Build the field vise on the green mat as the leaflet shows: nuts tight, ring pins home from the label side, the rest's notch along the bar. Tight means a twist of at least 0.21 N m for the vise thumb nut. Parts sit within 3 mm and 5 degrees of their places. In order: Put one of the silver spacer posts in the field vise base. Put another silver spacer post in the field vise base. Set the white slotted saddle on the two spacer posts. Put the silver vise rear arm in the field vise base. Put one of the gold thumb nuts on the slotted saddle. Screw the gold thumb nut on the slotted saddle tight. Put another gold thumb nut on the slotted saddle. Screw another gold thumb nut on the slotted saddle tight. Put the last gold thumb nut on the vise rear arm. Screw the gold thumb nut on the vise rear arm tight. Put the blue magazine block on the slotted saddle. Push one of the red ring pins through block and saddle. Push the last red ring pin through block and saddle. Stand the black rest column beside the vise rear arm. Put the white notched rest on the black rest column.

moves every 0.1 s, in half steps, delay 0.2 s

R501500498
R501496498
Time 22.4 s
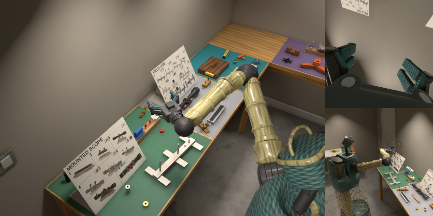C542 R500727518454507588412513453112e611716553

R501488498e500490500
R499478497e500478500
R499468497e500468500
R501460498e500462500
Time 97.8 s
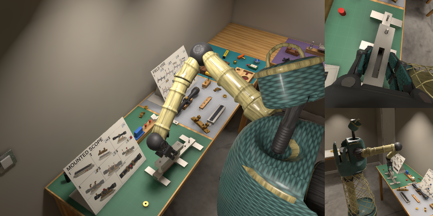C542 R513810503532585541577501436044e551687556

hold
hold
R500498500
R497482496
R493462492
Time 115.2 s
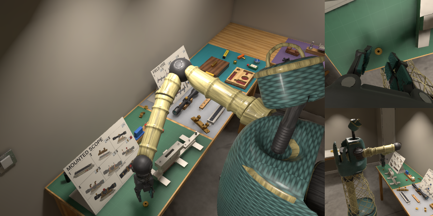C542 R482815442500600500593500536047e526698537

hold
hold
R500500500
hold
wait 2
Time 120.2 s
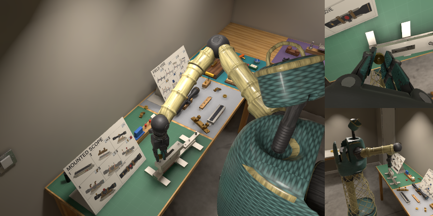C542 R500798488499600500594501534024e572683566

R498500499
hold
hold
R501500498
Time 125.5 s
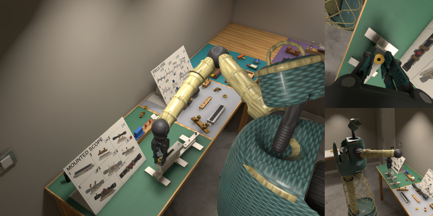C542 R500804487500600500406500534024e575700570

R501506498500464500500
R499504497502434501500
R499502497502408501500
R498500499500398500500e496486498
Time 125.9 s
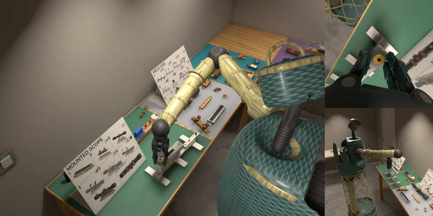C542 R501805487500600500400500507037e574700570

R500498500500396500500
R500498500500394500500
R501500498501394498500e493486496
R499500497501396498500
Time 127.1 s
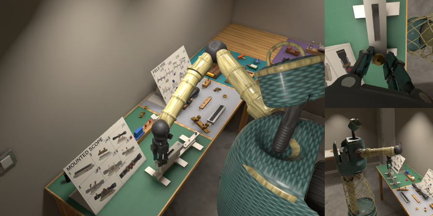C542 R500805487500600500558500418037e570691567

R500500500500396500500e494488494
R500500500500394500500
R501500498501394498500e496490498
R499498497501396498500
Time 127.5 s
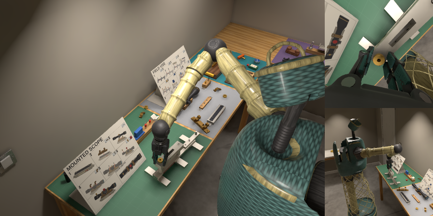C542 R501805487499600500599501483037e569687566

R500500500500396500500
R500500500500394500500e496486495
R501498498500394500500
R499500497501396498500e495488497
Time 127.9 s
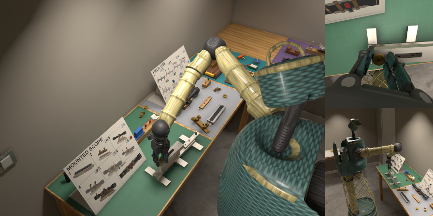C542 R500805487499600500575501566037e567684565

R498500499501396498500
R500500500500394500500
R500498500500394500500e496488495
R501498498500396500500
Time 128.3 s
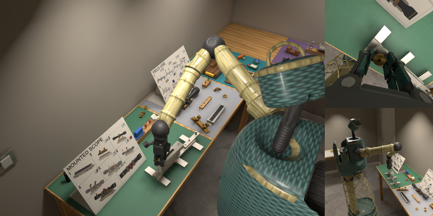C542 R500805487500600500516500599037e566682564

R500500500500402500500
R498500499500438500500
hold
hold
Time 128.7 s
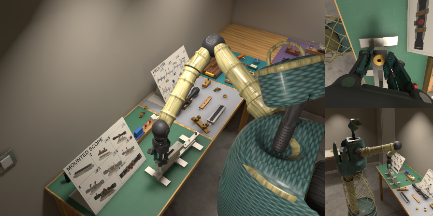C542 R501805487499600500446500584037e565679562

R500500500500500500463
hold
hold
hold
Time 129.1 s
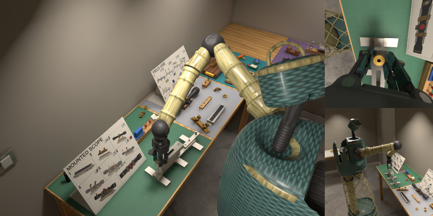C542 R500805487500600500443500582025e565679562

R501500498500502500500e502506501
R501500498500516500500e504508505
R501500498500534500500
R501500498500562500500
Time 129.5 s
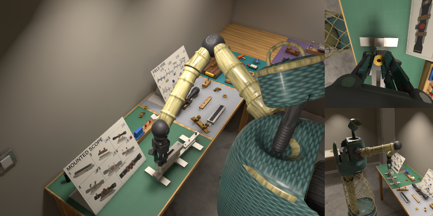C542 R500805487500600500444500583024e565679562

R501498498500588500500
R501498498500598500500e506514506
R501498498500600500500
R501498498500602500500
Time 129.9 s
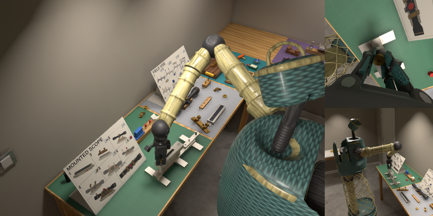C542 R500805487500600500502500600024e566681563

R501498498500604500500e506514506
R501498498500606500500
R501498498500606500500
R501498498500606500500e506514506
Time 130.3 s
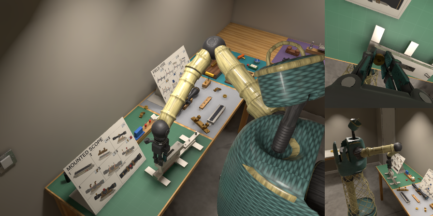C542 R500805487500600500572500570024e567684565

R501498498500606500500
R501498498500604500500
R501498498500606500500e508514506
R501498498500606500500
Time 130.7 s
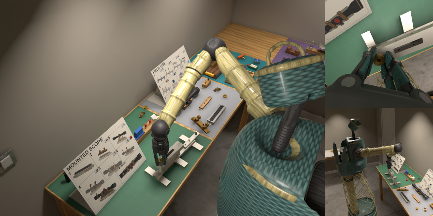C542 R500805487500600500600500508024e568686565

R501498498500606500500
R500498500500606500500e510516507
R500498500502604501500
R500498500502606501500
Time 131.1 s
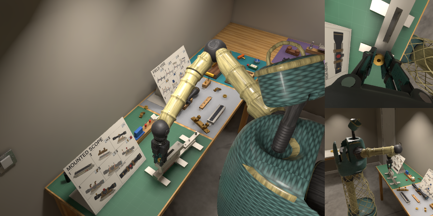C542 R500805487500600500569500428024e570690567

R500498500500606500500e510514507
R500498500500604500500
R500498500502606501500
R500498500502606501500e510518507
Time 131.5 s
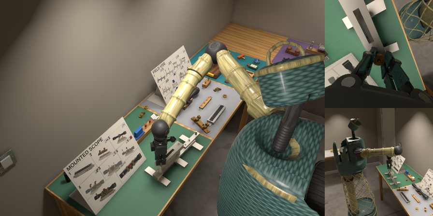C542 R500805487500600500507500400024e571692568

R500498500500606500500
R500498500500606500500
R500498500502606501500
R500496500502604501500e507516504
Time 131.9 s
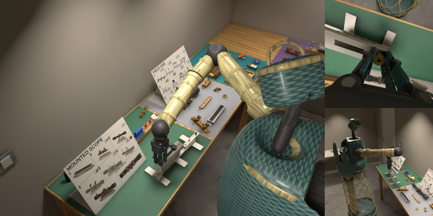C542 R500805487500600500427500432024e573697569

R500496500500606500500
R500496500500606500500
R500496500502602501500
R500496500502570501500
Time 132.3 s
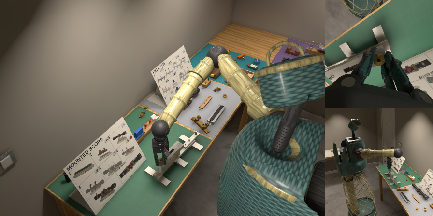C542 R500805487500600500400500494024e574699570

R500496500500528500500
hold
hold
R500496500500498500513
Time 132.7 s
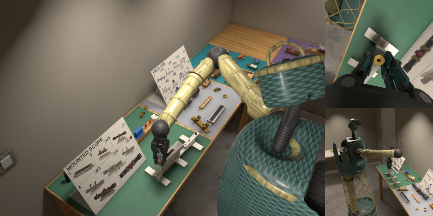C542 R500805487500600500406500535024e574701570

R500496500500494500500e505504503
R501498498500482500500
R501502498500464500500
R498500499500434500500
R499498497500410500500
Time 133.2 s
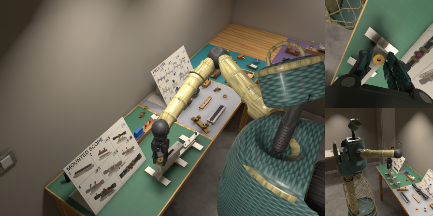C542 R501805487500600500404500529037e575701570

R501500498500398500500e496488498
R501500498500394500500
R500500500500394500500
R500498500500396500500e492484494
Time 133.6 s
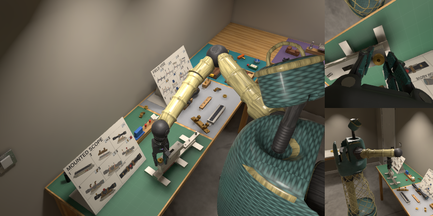C542 R500805487500600500405500469037e574698570

R501498498500396500500
R501498498500394500500e492486494
R500500500500394500500
R500500500500394500500e492488494
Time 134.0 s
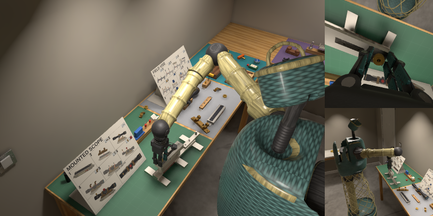C542 R500805487500600500455499411037e572695569

R498498499500396500500
R500500500500396500500e492488494
R500500500500396500500
R499500497500394500500e492488494
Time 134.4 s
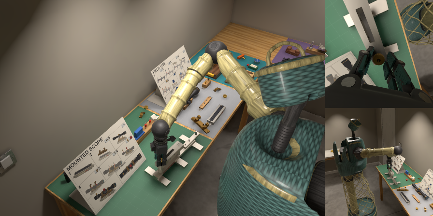C542 R500805487500600500532500405037e571691568

R499498497500394500500
R501498498500394500500e494488494
R500498500500396500500
R500500500500396500500e494488494
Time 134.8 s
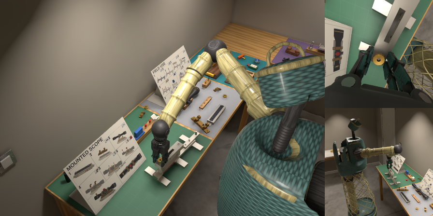C542 R500805487499600500594500465037e569687566

R500500500500394500500
R500500500502394501500e494488494
R498500499502396501500
R501500498501396498500e490490493
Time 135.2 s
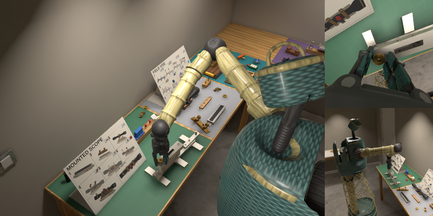C542 R500805487499600500591501542037e568684565

R501500498501394498500
R500500500500394500500
R500498500500396500500e496488495
R499498497500396500500
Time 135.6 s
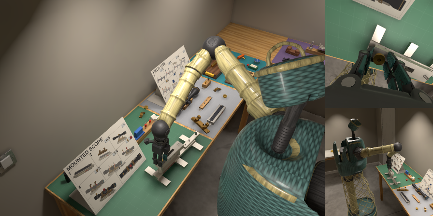C542 R501805487500600500544500590037e566682564

R499500497500394500500e494492494
R500500500500402500500
R500500500500440500500
R500498500500478500500
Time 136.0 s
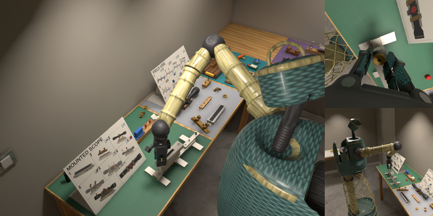C542 R500805487499600500467500594037e565680563

hold
R501498498500500500463
hold
R498500499
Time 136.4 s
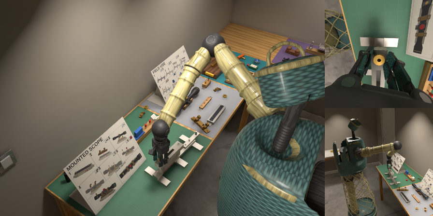C542 R500805487499600500443500582037e565679562

hold
R501500498500504500500
R500500500500516500500
R500500500500534500500
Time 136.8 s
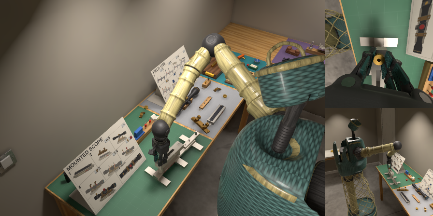C542 R500805487499600500443500582026e565679562

R500500500500562500500e503512504
R500500500500586500500
R500500500500598500500
R500500500500602500500e506514506
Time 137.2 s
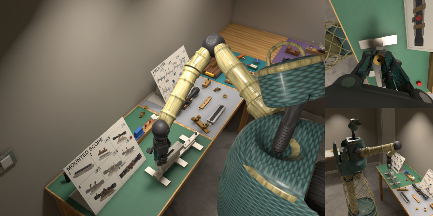C542 R500805487499600500466500594025e566680563

R500500500500602500500
R500500500500604500500
R500500500500606500500e504514505
R500500500500606500500
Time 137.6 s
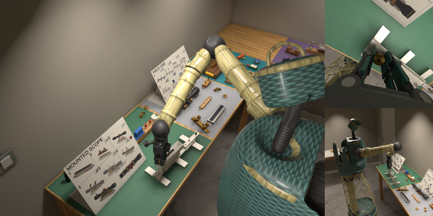C542 R500805487499600500548500588025e567683564

R500500500500606500500
R500500500500604500500e506516506
R500500500500604500500
R500500500499606502500
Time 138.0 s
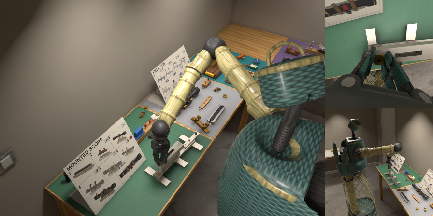C542 R500805487500600500593500537025e567685565

R500500500500606500500e508516506
R500500500500606500500
R500500500499606502500
R500500500500606500500e506516506
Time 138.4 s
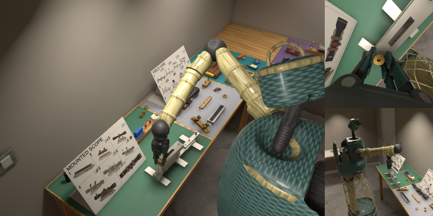C542 R500805487500600500592500460025e569688566

R498498499500606500500
R498498499502606501500
R500498500502606501500e510516507
R500498500500604500500
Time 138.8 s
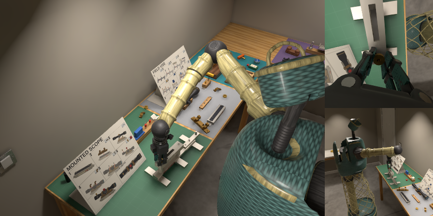C542 R501805487500600500536500407025e570691567

R500498500502606501500
R500498500502606501500
R500498500500606500500e507518504
R500498500502604501500
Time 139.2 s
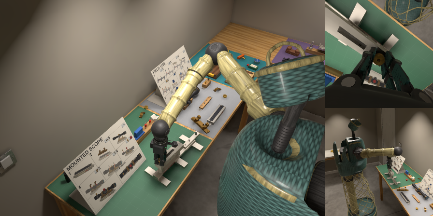C542 R501805487500600500459500409025e572694568

R500498500502606501500
R500498500500606500500e507520504
R500498500500606500500
R500498500502602501500
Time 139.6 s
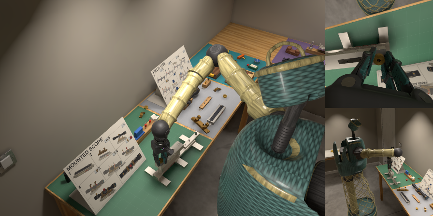C542 R501805487500600500406500465025e573698569

R500498500502570501500
R500498500500528500500
hold
hold
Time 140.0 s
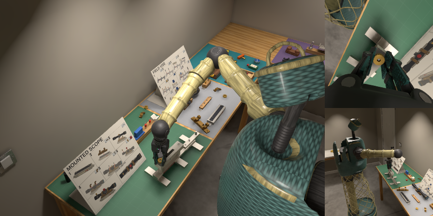C542 R500805487500600500406500534025e574701570

R500498500502498501511
R500498500502494501500
R500498500500482500500
R500500500500464500500
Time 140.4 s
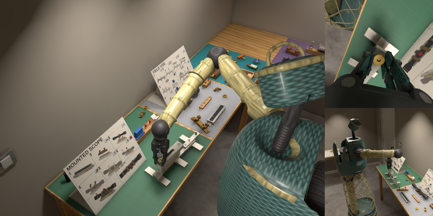C542 R500805487500600500406500534030e574701570

R500500500500434500500e500494500
R501500498500408500500
R501500498500398500500e496486498
R499500497500396500500
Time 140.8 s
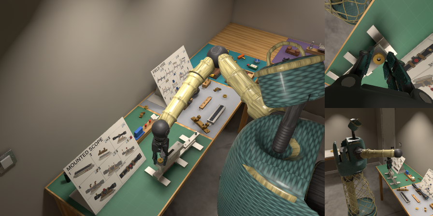C542 R500805487499600500400499497036e574699570

R498498499501394498500e493486496
R500500500501394498500
R501500498500394500500
R499498497500396500500e495484497
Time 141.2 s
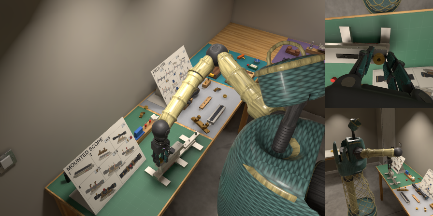C542 R500805487499600500424500435036e573696569

R501498498501396498500
R500500500501396498500
R498500499500394500500e494490494
R500500500500394500500
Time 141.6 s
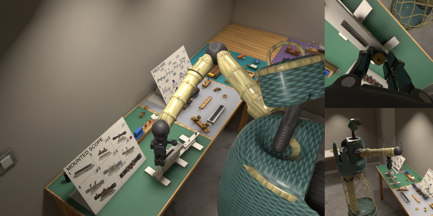C542 R501805487500600500493500400036e571693568

R502500501500396500500
R500498500500396500500e496486495
R499498497501394498500
R499500497501396498500
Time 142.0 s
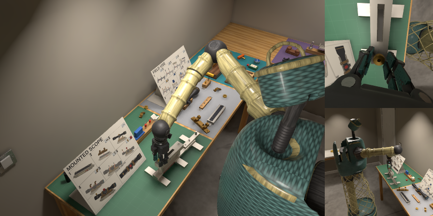C542 R501805487499600500566501425036e570689567

R498500499500396500500e494488494
R500498500500396500500
R502498501500394500500e497490496
R501500498501394498500
